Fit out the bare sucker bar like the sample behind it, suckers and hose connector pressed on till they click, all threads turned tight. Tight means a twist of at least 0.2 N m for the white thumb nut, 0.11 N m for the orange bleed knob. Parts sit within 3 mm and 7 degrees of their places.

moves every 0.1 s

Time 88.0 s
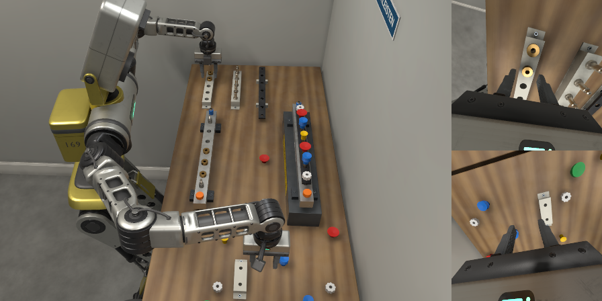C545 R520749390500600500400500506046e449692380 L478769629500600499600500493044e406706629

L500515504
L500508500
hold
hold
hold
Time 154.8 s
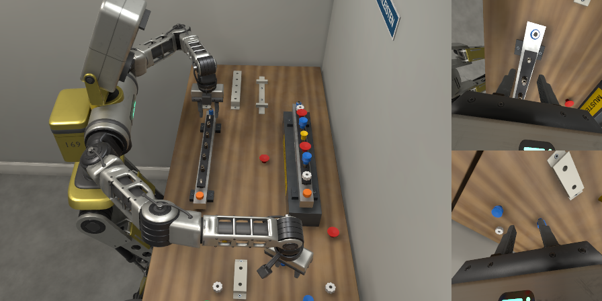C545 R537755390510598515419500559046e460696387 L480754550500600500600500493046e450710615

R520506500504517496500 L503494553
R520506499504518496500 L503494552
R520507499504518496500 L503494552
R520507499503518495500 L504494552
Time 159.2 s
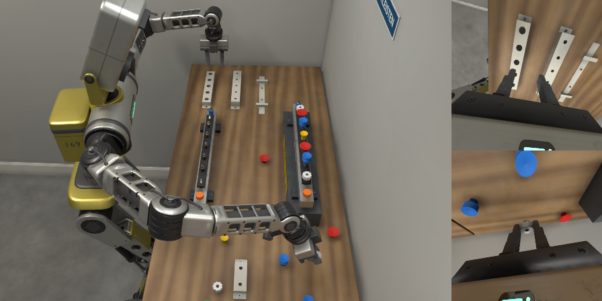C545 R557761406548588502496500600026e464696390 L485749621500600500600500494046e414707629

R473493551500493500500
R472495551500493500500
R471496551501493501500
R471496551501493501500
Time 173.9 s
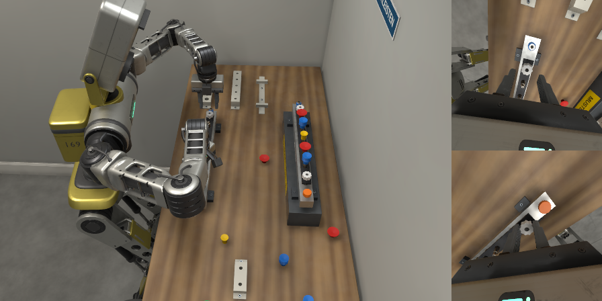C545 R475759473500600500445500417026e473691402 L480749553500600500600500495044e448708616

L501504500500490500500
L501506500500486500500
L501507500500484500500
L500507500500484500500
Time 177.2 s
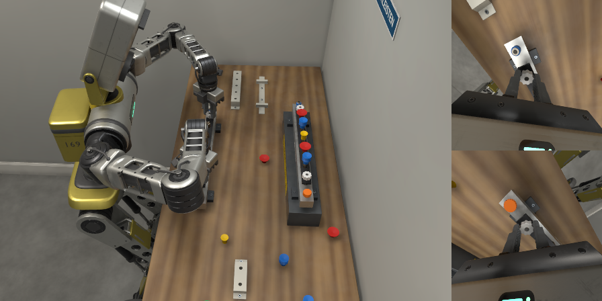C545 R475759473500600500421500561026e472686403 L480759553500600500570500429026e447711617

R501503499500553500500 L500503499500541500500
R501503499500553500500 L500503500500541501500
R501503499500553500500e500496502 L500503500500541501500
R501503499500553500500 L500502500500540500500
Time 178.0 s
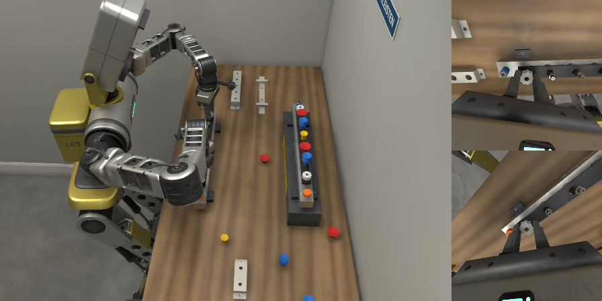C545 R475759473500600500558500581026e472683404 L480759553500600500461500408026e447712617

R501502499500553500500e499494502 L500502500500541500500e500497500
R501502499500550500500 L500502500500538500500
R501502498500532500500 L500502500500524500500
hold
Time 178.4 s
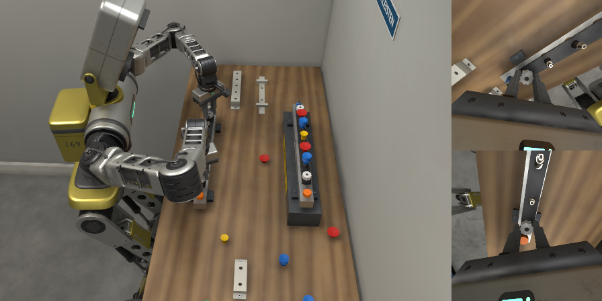C545 R475759473500600500595500530026e471681405 L480759553500600500422500438026e447711617

R501502498500503500500
hold
hold
R501502498500500500510 L500502500500501501510
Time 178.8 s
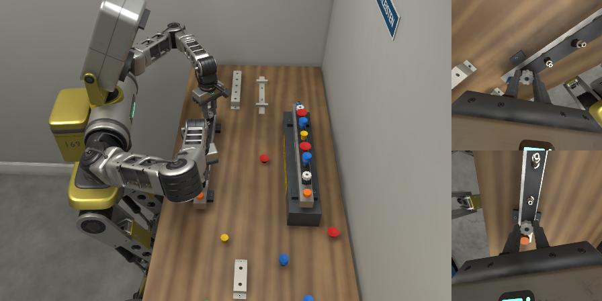C545 R475759473500600500596500528026e471681405 L480759553500600500421500438026e447711617

hold
L500502500500500500500
hold
R499500501500496500500 L500500500500496500500
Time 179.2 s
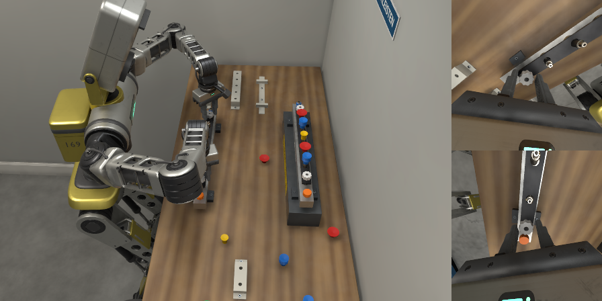C545 R475760473500600500596500528036e471681405 L480760553500600500421500439036e447711617

R500500500500477500500 L500500500501477500500
R500500500500457500500 L500500500501457500500
R500500500500447500500e501504499 L500500500500447500500
R500500500500445500500 L500500500500444500500
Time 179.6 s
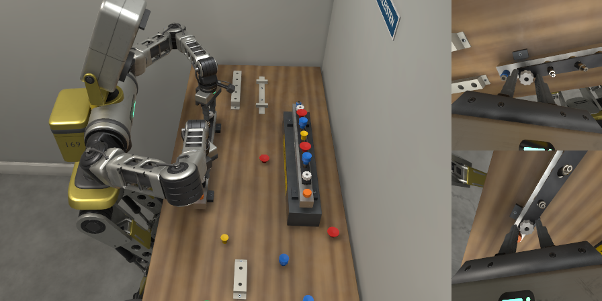C545 R475760473500600500569500572036e472683404 L480760553500600500462500408036e447712617

R500500500500444500500 L500500500500444500500
R500501500500444500500e501506498 L500500500500444500500
R500501500500444500500 L500501500500444500500e500498500
R500500500500444500500 L500501500500444500500
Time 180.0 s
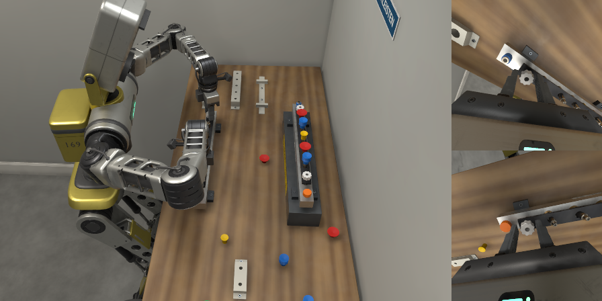C545 R475760473500600500494500600036e472685404 L480760553500600500542500409036e447712617

R500500500500445500500e500502497 L501500500500444500500
R500500500501445500500 L500499500500444500500
R500500500500444500500 L500500500500445500500
R500500500500444500500 L500500500500445500500
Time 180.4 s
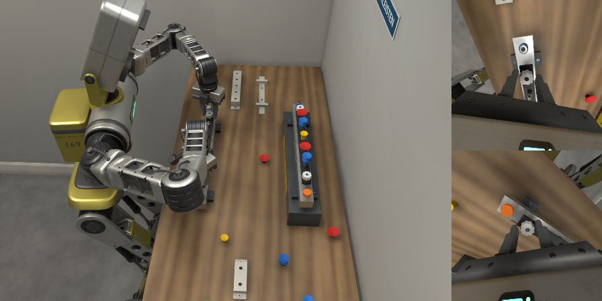C545 R475760473500600500423500564036e472687403 L480760553500600500595500469036e447712617

R500500500500444500500e501503500 L500500500500444500500
R500500500500444500500 L500500500500444500500
R500500500500444500500 L500501500501444500500
R500501500500445500500 L500501500501444500500e501498500
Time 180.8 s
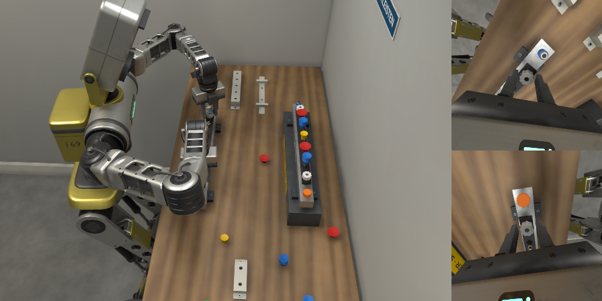C545 R475760473500600500401500487036e473689403 L480760553500600500588500548036e447712617

R500500500500445500500e500502500 L500500500500444500500
R500500500500444500500 L500499500500444500500
R500500500500444500500 L500500500500444500500
R500501500500445501500 L500500500500445500500
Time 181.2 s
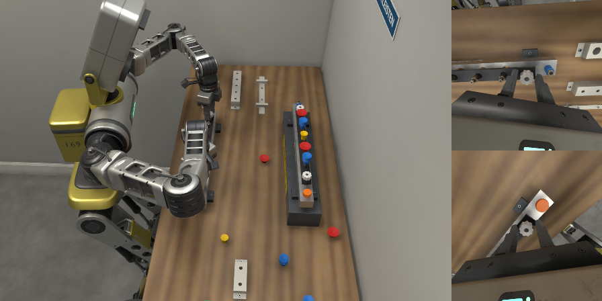C545 R475760473500600500441500419036e473691402 L480760553500600500524500597036e447712617

R500500500500445500500e500501500 L500500500500445500500
R500500500500444500500 L500500500500444500500
R500500500500444500500 L500500500501444500500
R500500500500444500500 L500500500501444500500e500498501
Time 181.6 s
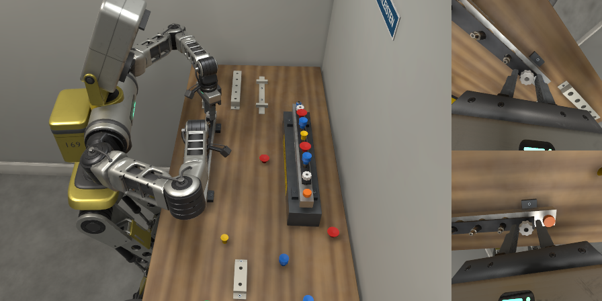C545 R475760473500600500519500402036e473692402 L480760553500600500446500584036e447712617

R501500500500444500500 L500500500500444500500
R500500500500445500500e500501500 L500500500500444500500
R500500500500445500500 L500501500500444500500
R500500500500448500500 L500500500500448500500
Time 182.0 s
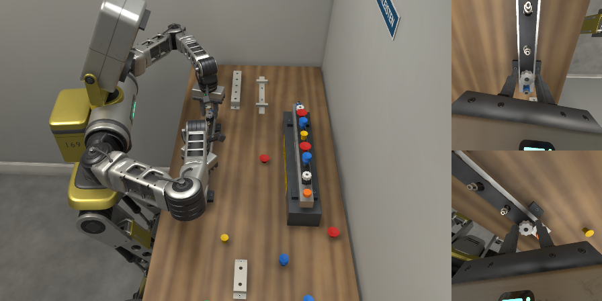C545 R475760473500600500584500446036e473693402 L480760553500600500401500517036e447712617

R500500500500467500500 L500500500500467500500
R500500500500487500500
R500500500500498500500
R500500500500500500464 L500500500500500500464
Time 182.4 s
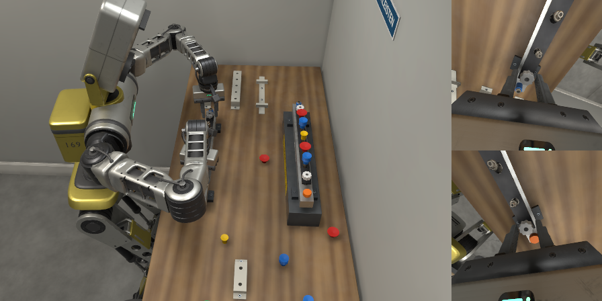C545 R475760473500600500597500474036e473694402 L480760553500600500401500488036e447713617

hold
hold
hold
R501500500500504500500 L500500500500504500500
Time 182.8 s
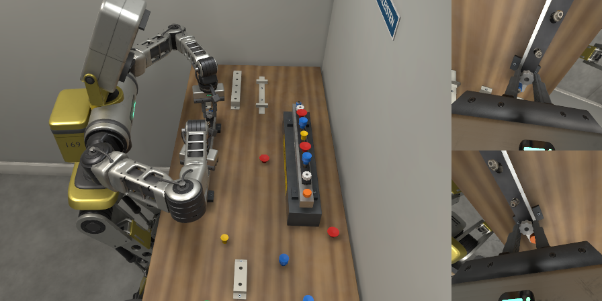C545 R475760473500600500597500474026e473694402 L480760553500600500401500488026e447713617

R501500500500523500500e500497502 L500500500500523500500
R501500500500544500500 L500500500500543500500
R501500500500555500500 L500500500500554500500e500497500
R501500500500557500500 L500500500500556500500
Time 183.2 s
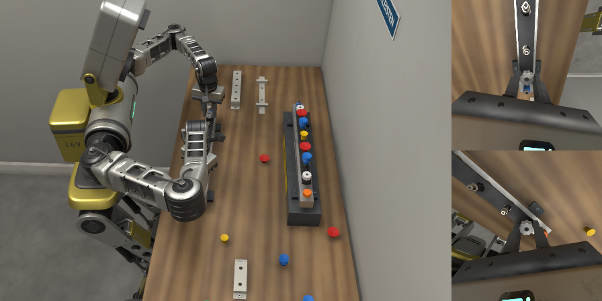C545 R475760473500600500571500429026e473693402 L480760553500600500408500539026e447712617

R501500500500556500500e499494501 L500500500500556500500
R501500499499556500500 L500500500500556500500
R502500499499557500500 L500500500500556500500
R502500499500557500500 L500500500500556500500
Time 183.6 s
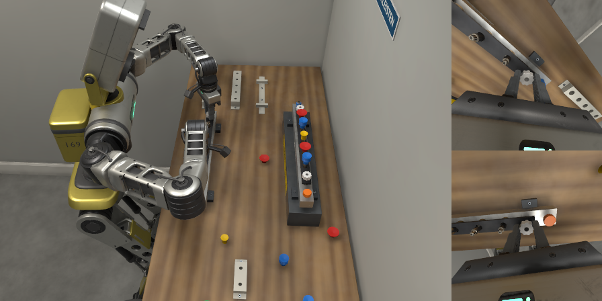C545 R475760473500600500497500400026e473692402 L480760553500600500466500594026e447712617

R502500499499557500500e499493500 L500500500500556500500e499497499
R502500499499557500500 L500500500500556500500
R502500498499557500500 L500500500500556500500
R501500498499557500500 L500499500500556500500
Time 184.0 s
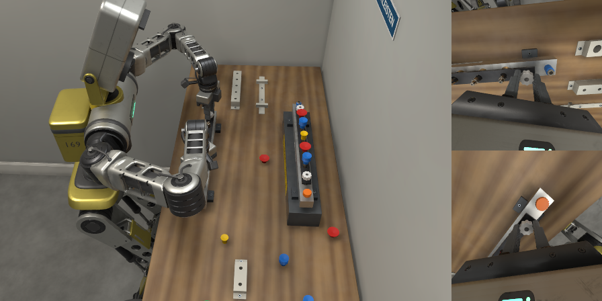C545 R475760474500600501424500434026e473690402 L480760553500600500546500589026e447712617

R501500498499557500500e499494501 L500499499500556500500
R501500498499557500500 L500499499500556500500
R501499498499557501500 L500499499500556500500e501497499
R501499498499557501500 L500499499500556500500
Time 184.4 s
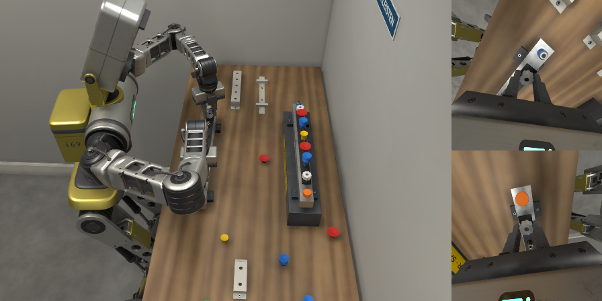C545 R475760474500600500401500511026e473688403 L480760553500600500596500527026e447712617

R500499498499557501500 L500499499500556500500
R500499498500557500500e498494501 L500499499500556500500
R500499498500556501500 L500499499500556500500
R500499498500556501500 L500499499500556500500
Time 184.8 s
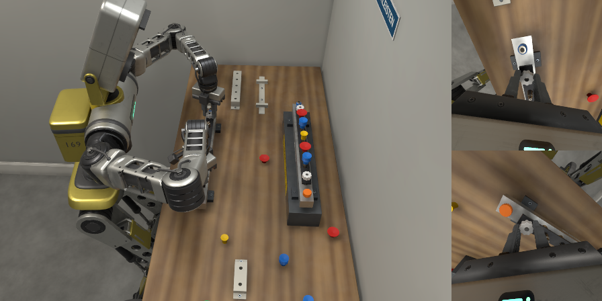C545 R475760473500600500440500580026e472687403 L480760553500600500585500448026e447712617

R500499498500557500500e499494502 L500499499500556500500e501497501
R500499498500557501500 L500499499500556500500
R500499499500557501500 L500499499500556500500
R499499499500557500500e498493502 L500499499500556500500
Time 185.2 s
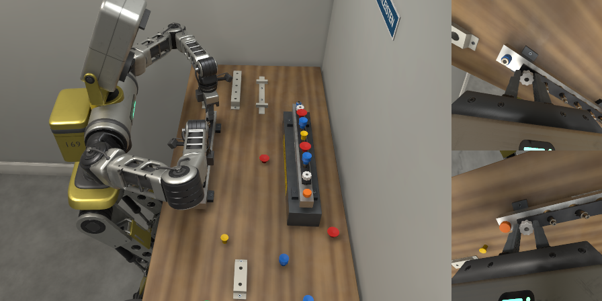C545 R475760473500600500518500598026e472685404 L480760553500600500520500402026e447712617

R499499499500557500500 L500499499500556500500
R500499499500556500500 L500499500500556500500
R500499499500555500500e499492502 L500499500500555500500e501497501
R500499500500552500500 L500499500500552500500
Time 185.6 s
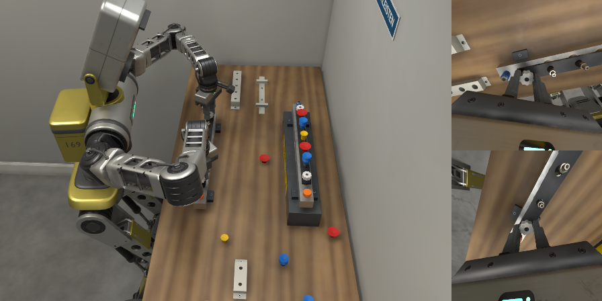C545 R475760473500600500585500553026e471682405 L480760553500600500442500419026e447712617

R500499500500533500500 L500499500500533500500
R500499500500513500500 L500499500500512500500
L500499500500502500500
hold
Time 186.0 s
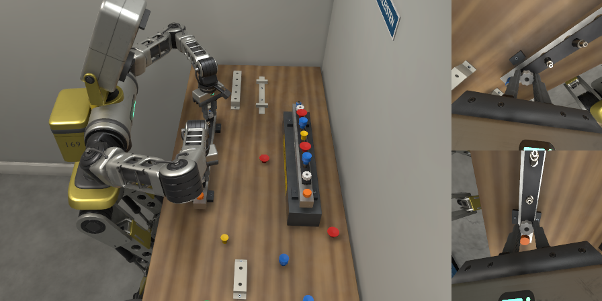C545 R475760473500600500597500526026e471681405 L480760553500600500421500439026e447711617

hold
hold
R500498500 L500498500
hold
hold
R500498500500500500510 L500498500500500500510
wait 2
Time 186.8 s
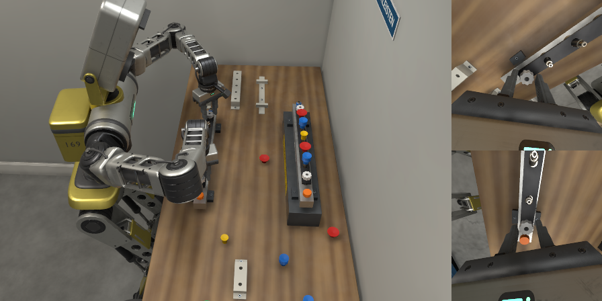C545 R475759473500600500597500526036e471681405 L480759553500600500421500439036e447711617

hold
R500500500500487500500 L500500500500488500500
R500500500500465500500 L499500500500466500500
R500500500500450500500 L499500500500450500500
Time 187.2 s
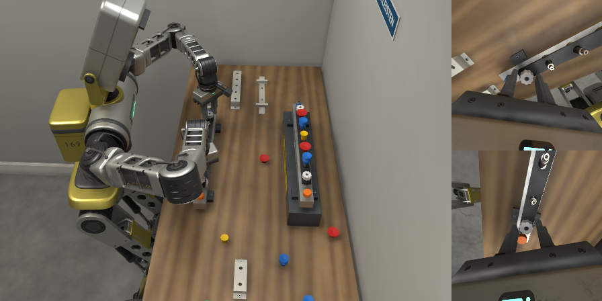C545 R475759473500600500588500547036e471682405 L480759553500600500436500423036e447711617

R500500500500445500500e500503499 L500500500500445500500
R500500500500444500500 L500500500500444500500e501498499
R500500500500444500500 L500500500500444500500
R500500500500444500500 L500500500500444500500
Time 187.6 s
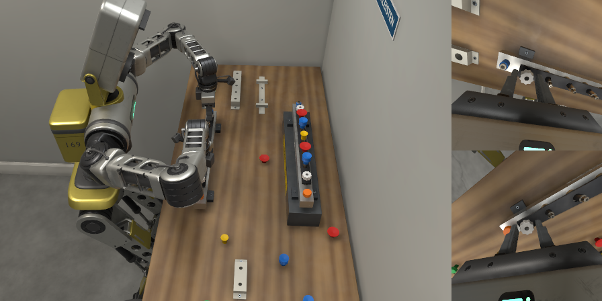C545 R475759473500600500526500597036e472684404 L480759553500600500512500401036e447711617

R500500500500444500500 L500500500500444500500
R500500500500444500500e501504499 L500500500500444500500
R500500500500445500500 L500500500500444500500
R499500500500445500500 L500500500500444500500
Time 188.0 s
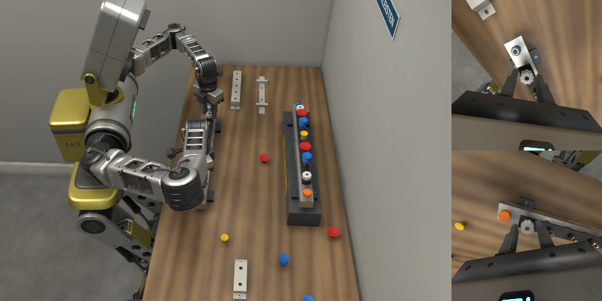C545 R475759473500600500447500585036e472686403 L480759553500600500581500441036e447712617

R500500500500444500500e500504499 L500500500500444500500e499498499
R500500500500444500500 L500500500500444500500
R500500500500444500500 L500500500500444500500
R500500500500444500500e501504499 L500500500500444500500
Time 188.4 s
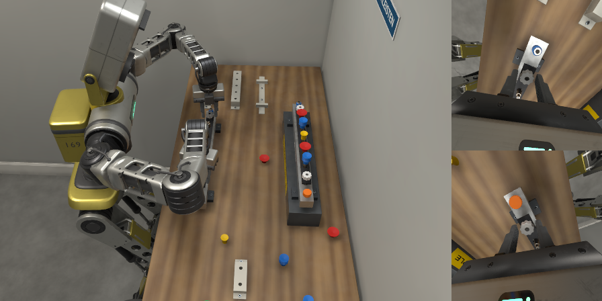C545 R475759473500600500402500519036e472689403 L480759553500600500598500520036e447712617

R500500500500444500500 L500500500500444500500
R500500500500444500500 L500500500500444500500
R500501500500444501500e500502498 L500500500500444500500
R500500500500444500500 L500500500500444500500
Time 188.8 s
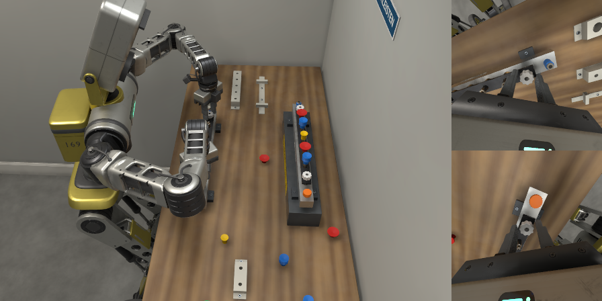C545 R475760473500600500419500441036e473690402 L480759553500600500552500585036e447712617

R500500500500444500500 L500500500500444500500e500497500
R500500500500444500500 L500500500501444500500
R500500500500444500500 L500500500501444500500
R500500500500444500500e500502499 L500500500500445500500
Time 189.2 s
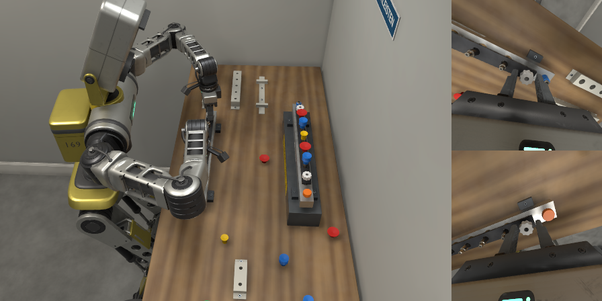C545 R475760473500600500489500401036e473692402 L480759553500600500473500596036e447712617

R500500500500444500500 L500500500500445500500
R500500500500444500500 L500500500500444500500
R500500500500444500500 L500500499500444500500
R500500500500444500500e500501500 L500500500500444500500e499498500
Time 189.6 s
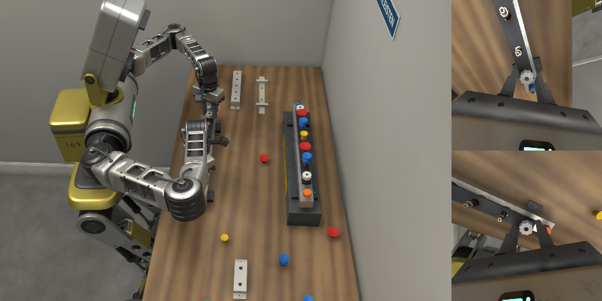C545 R475760473500600500565500424036e473694402 L480759553500600500411500546036e447712617

R500500500500444500500 L500500500500444500500
R500500500500457500500 L500500500500456500500
R500500500500479500500 L500500500500478500500
R500500500500494500500
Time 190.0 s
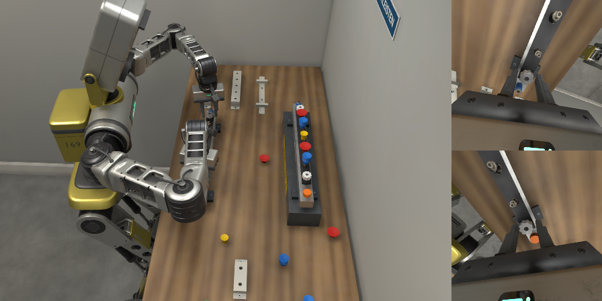C545 R475759473500600500596500474036e473694402 L480759553500600500401500488036e447712617

hold
R500500500500500500464 L500500500500501500464
hold
hold
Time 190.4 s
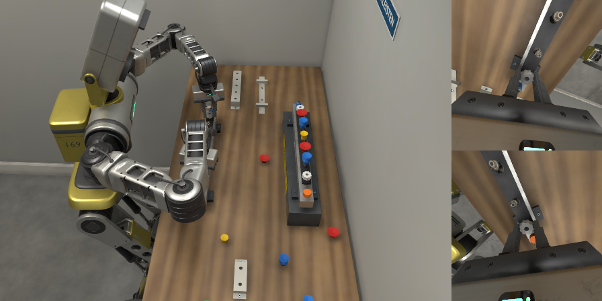C545 R475759473500600500597500475026e473694402 L480759553500600500401500488026e447712617

hold
R501500500500513500500 L500500500500512500500
R501500500500535500500e500497502 L500500500500534500500
R501500500500550500500 L500500500500550500500
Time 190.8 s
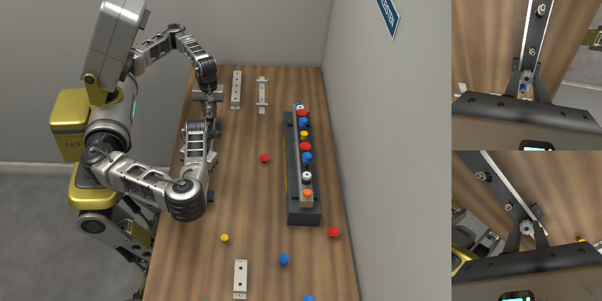C545 R475760473500600500584500445026e473694402 L480759553500600500402500520026e447712617

R501500500500555500500 L500500500500555500500
R501500500500557500500e499494500 L500500500500556500500
R501500499500557500500 L500500500500556500500
R501500499500557500500 L500500500500556500500e500498500
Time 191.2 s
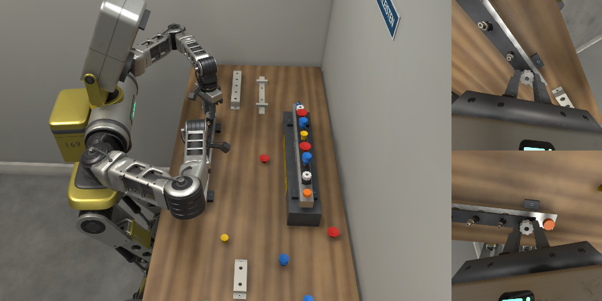C545 R475760473500600500517500402026e473692402 L480759553500600500447500585026e447712617

R501500499500557500500 L500500500500556500500
R501500499500556500500 L500500500500555500500
R501500499500556500500e499496500 L500500500500555500500
R501499499500557500500 L500500500500556500500
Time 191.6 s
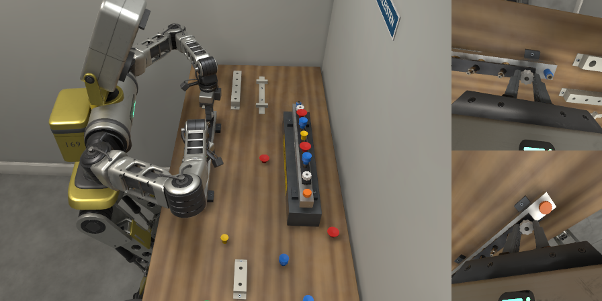C545 R475760473500600500440500420026e473691403 L480759553500600500526500597026e447712617

R501499499500557500500 L500500500500556500500e500498500
R501499498500557500500 L500500500500556500500
R501499498500557500500e498495501 L500500500500556500500
R501499498500557500500 L500500500500556500500
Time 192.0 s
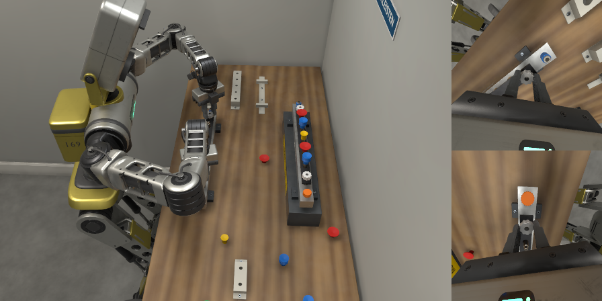C545 R475760474500600500401500490026e473689403 L480760553500600500588500547026e447712617

R501499498500556500500 L500500500500556500500
R500499498499556500500e499493501 L500500499500556500500e500497500
R500499498499557500500 L500499499500556500500
R500499498499557500500 L500499500500556500500
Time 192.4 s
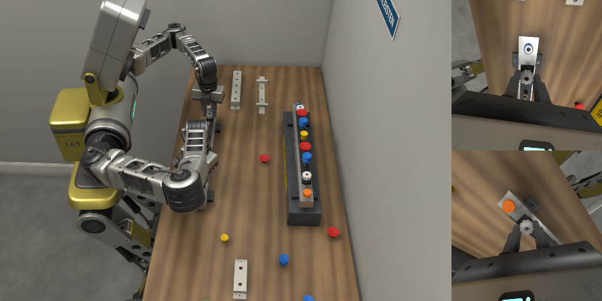C545 R475760473500600500425500566026e472687403 L480760553500600500594500467026e447711617

R500499498499557500500e499495501 L500499500500556500500
R500499498499557500500 L500499499500556500500
R500499498499557500500e498491501 L500499499500556500500
R500499499499556500500 L500499499500556500500
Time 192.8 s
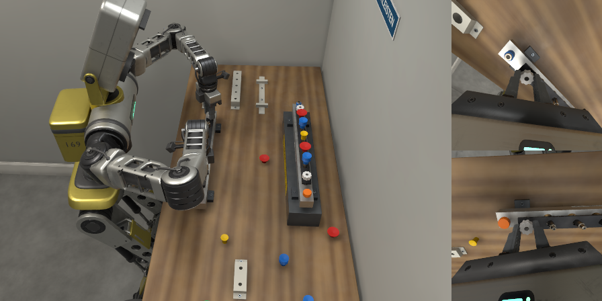C545 R475760473500600500497500600026e472685404 L480760553500600500540500408026e447712617

R500499499500556501500 L500499500500556500500
R500499499500556501500 L500499500500556500500e499497501
R500499499499556501500 L500499500500556500500
R500499499499556500500 L500499500500556500500
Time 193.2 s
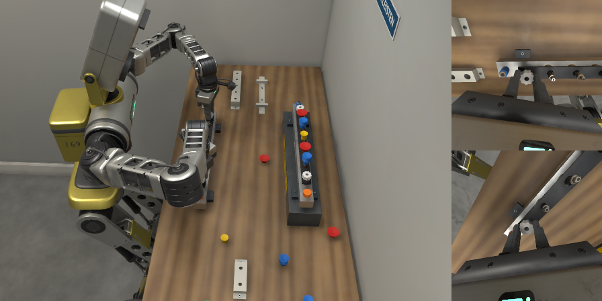C545 R475760473500600500571500570026e472683404 L480760553500600500460500408026e447711617

R500499499499556500500e498491503 L500499500500556500500
R500499499500544500500 L500499500500544500500
R500499500500522501500 L500499500500522500500
hold
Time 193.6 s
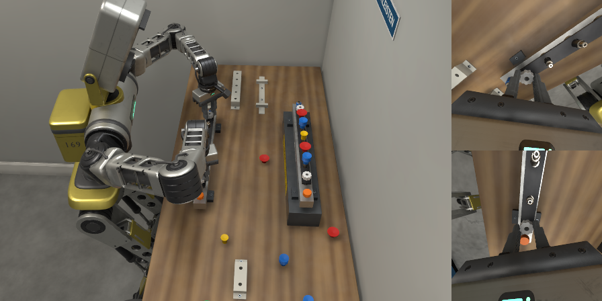C545 R475760473500600500596500527026e471681405 L480760553500600500421500439026e447712617

hold
R500499500499500500510 L500499500500500500510
hold
R500499500500500501500
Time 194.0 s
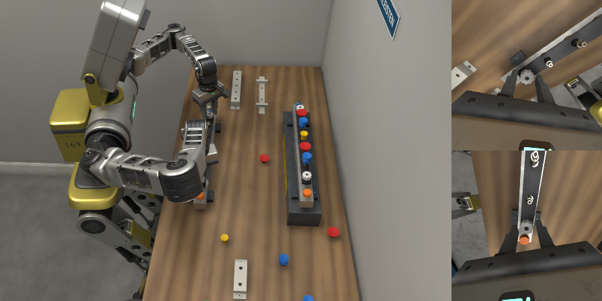C545 R475759473500600500596500527036e471681405 L480759553500600500421500439036e447712617

hold
R500500500500496500500 L500500500500496500500
R500500500500477500500 L500500500500477500500
R499500500500457500500 L500500500500456500500e501496499
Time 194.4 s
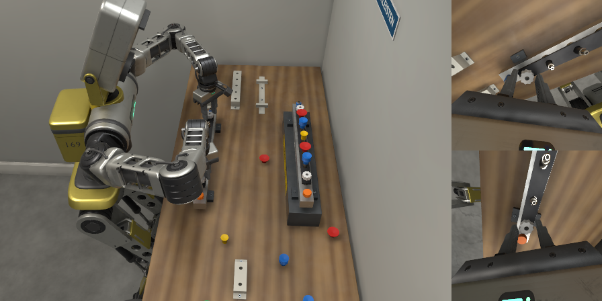C545 R475759473500600500588500548036e471682405 L480759553500600500437500423036e447712617

R500500500500447500500 L500500499500446500500
R500500500500444500500 L500500500500445500500
R500500500500444500500e501505498 L499500500500444500500
R500500500500444500500 L500500500500444500500
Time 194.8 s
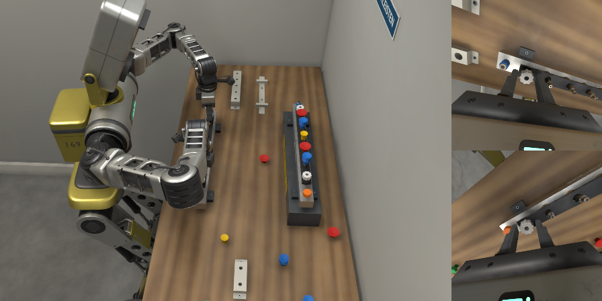C545 R475759473500600500526500597036e472684404 L480759553500600500513500401036e447711617

R500500500500444500500e500502498 L500500500500444500500
R500500500500444500500 L500500500500444500500
R500500500500445500500 L500500500500444500500
R500500500500445500500 L500500500500444500500
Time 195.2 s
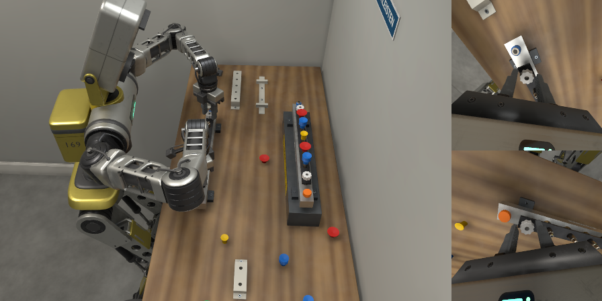C545 R475759473500600500447500585036e472686403 L480759553500600501582500442036e447712617

R500500500500444500500e500503498 L500500500500444500500e498497500
R500500500500444500500 L500500500500444500500
R500500500500444500500 L500500500500444500500
R500500500500444500500e500503497 L500500500500445500500
